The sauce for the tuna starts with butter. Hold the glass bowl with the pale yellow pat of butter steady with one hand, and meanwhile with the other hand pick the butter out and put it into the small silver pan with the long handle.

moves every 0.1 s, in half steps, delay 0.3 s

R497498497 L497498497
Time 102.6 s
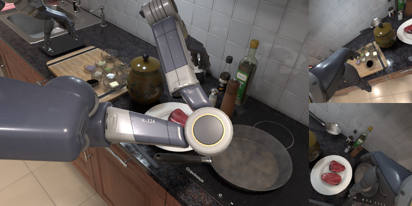C539 R526609427500600500580500559096t515488623i521606624m504606625r487607622l472604602e530595347 L422610471504600500437503423096t515512623i521394624m504394625r487393622l472396602e338602439

hold
Li501500500r500511501l500502501
L498500499i502500500m501500500r500542494l502524507
Li502500500m502500500r502563467l506554496
Lr503550448l507560468
Ll505538455
Ll501511465
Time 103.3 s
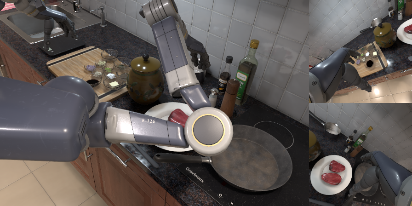C539 R526609427500600500580500559096t515488623i521606624m504606625r487607622l472604602e530595347 L422610471504600500437503423096t515512623i523395624m505394625r487424620l473412608e338602439

Ll500500486
Lr500500498l500498495
Rm500498500 Lr500499496l501499497
Ri498500500m500481499r500489501l500498501 Lr500499496
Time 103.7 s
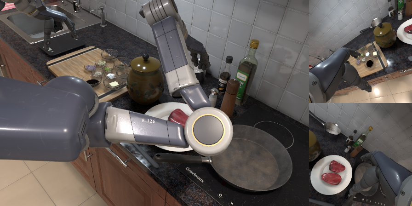C539 R526609427500600500580500559096t515488623i521606624m504606625r487607622l472604602e530595347 L422610471504600500437502423096t515512623i523394624m506394625r490461571l478462564e338602439

Ri496500500m500456485r500458494l502476507 Lr500500498l500500499
Ri495500500m502445462r502437467l506446496 Lr500500499
Rm502460457r503450448l507440468
Ri498500500m502483470l505462455
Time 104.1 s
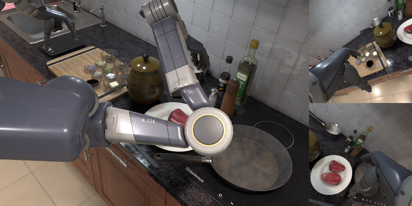C539 R526609427500600500580500559091t515488623i519605624m504583622r487589622l472597606e530595347 L422610471504600500437502423096t515512623i523394624m506394625r490460567l479461560e338602439

Rl501489465
Rm500499494l500500486
Rm500500495r500501495l500501494
R498502499 L497502497
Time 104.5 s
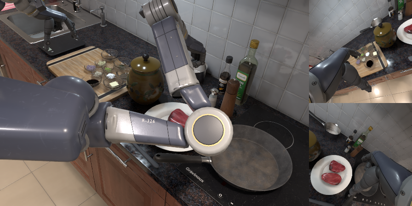C539 R526609427500600500580500559071t515488623i516605624m506544580r490539572l479537570e530595347 L422610471504600500437502423096t515512623i523394624m506394625r490460566l479461560e338602439

R498512499e500514502 L497512497e500514500
R498526499e500528502 L498526499e502528500
R498536499e500540502 L498538499e502540500
R498546499e500546502 L500546498e500548500
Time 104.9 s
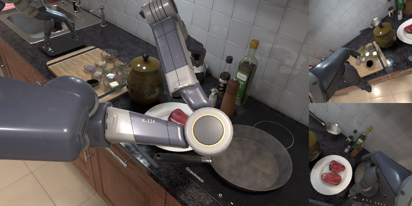C539 R526610427500600500580500559072t515488623i515606624m506543574r490540567l478539560e530595347 L422611471504600500437503423096t515512623i523394624m506394625r490460566l479461560e338602439

R497554497e502552500 L498554499e498554500
R497542497e500542500 L497542497e500542500
R497536497e500538502 L497536497e500538500
R497534497e500538502 L497534497e502538500
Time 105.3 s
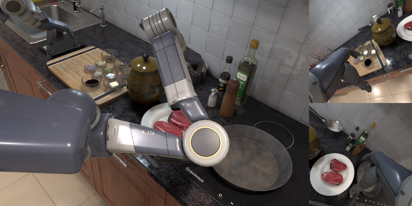C539 R526620428500600500580500560072t515488623i515606624m506543574r490540566l478539560e530604347 L422621471504600500437502423096t515512623i523394624m506394625r490460566l479461560e338610439

R498538499e500540502 L498538499e500540500
R498540499e500542502 L498542499e500542500
R498540499e500542502 L498542499e500544500
R498540499e500542502 L499540496e502544500
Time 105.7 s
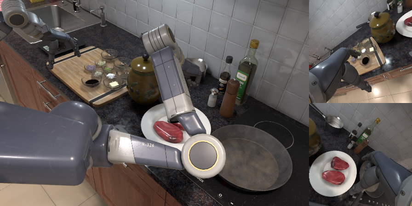C539 R526629427500600500580500559072t515488623i515606624m506543574r490540566l478539560e530613347 L422630471504600500437503423096t515512623i523394624m506394625r490460566l479461560e338620439

R497542497e500544502 L499540496e502544500
R497538497e500542502 L497538497e502542500
R500528498e499534504 L498528499e502536501
R498514499e500518506 L498516499
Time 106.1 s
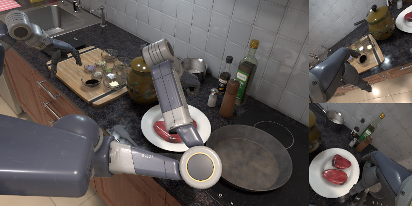C539 R526638428500600500580500560072t515488623i515606624m506543574r490540566l478539560e530623347 L422640471504600500437503423096t515512623i523394624m506394625r490460566l479461560e338629439

hold
hold
hold
hold
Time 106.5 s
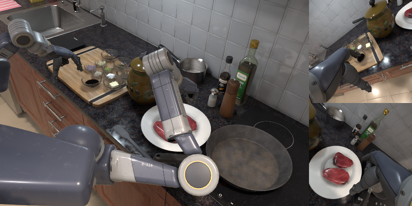C539 R526644428500600500580500560072t515488623i515606624m506543574r490540566l478539560e530630347 L422645471504600500437503423096t515512623i523394624m506394625r490460566l479461560e338637439

hold
R473498509503492497500t500507502i500493502 L500502502503500497500t500493501i500511501m500507500
R445498520505484495500t500512501i500489501 L503504505505502495500t500488501i500515501m500512500
R426496532504478493500i500488501 L504506507507502494500t500488501i501513500m500512500
R414496537506474490500t500511500i500488500e503482545 L504508509509502494500t500488500i501511500m500512500
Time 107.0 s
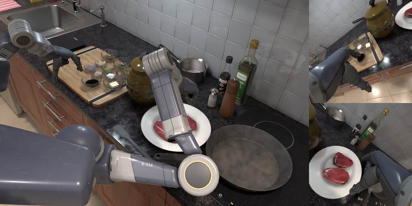C539 R526644427500600500580500559072t515488623i515606624m506543574r490540566l478539560e530630347 L422645471504600500437503423096t515512623i523394624m506394625r490460566l479461560e338637439

R409496538508472490500t500511500i500488500e502482549 L509510510510502491500t500487500i500512500m500512500
R409498538506470492500t500513500i500488500e500492566 L509510512510502491500t500487500i500512500m500512500
R409496538506470492500t500511500i500488500e499502583 L509512512512502491500t500488500i500512500m500512500
R407496540508470492500t500510500i500488500e494514599 L512512513512502489500t500489500i500512500m500512500
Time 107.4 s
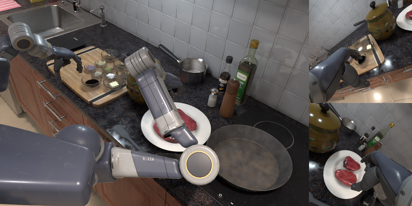C539 R512643434505600504570493571051t515501624i515591625m506543574r490540566l478539560e530628355 L424647473508600505436509424074t515498624i524412625m506408625r490460566l479461560e337639439

R407498540508470490500t500509500i500495500e487514602 L514512513512502489500t500490500i500505500m500512500
R412498541508470490500t500504500e479522604 L514514513512504489500t500491500i500505500m501505500
R420500543506470490500t501509499i501488498m500500499r500500499l500501499e477514587 L514514513512504489500t500497500m501505500
R431502545508468490500t500501500i500497500m500501500 L516514513512502489500t500497500m500503500
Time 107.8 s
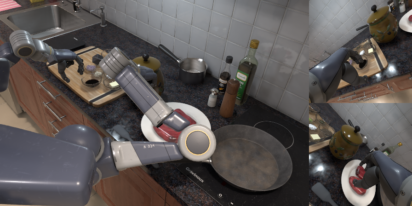C539 R489643445511599512548484586027t515516625i516574626m506543574r490540566l478539560e529628378 L427650477516598514436522426039t515481624i524429625m506426625r490460566l479461560e335646438

R444506547508468492500t501511498i501490498m500500499 L518514512514502490500t501493498i499504499m500505499r500500499l500500499
R457510548508468492500t499500500i499504500m500500501l501500501 L518514512514502490500t500498500i500501500m500501500r499500500l501500500
R467512550508468490500r500500501 L519516512512504489500r499500500
R472512553508468490500i499505501 L520518513512504489500r500500501
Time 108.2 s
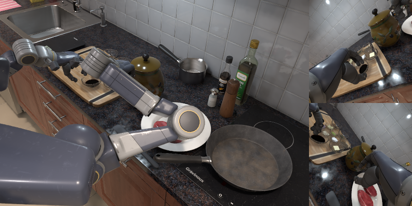C539 R472643456515597521524476594018t516523624i516568625m506544574r490540566l478539559e524631393 L432653481525594523436533430028t515475624i524432625m506432625r490460566l479461560e335652437

R479514553510468489500e500526506 L522518513512502489500i500499500
R484516552510466491500t500499500 L524518512512502489500
R491516552508468492500 L526518512512502491500r500500499
R493516553508468490500 L525518510512502491500
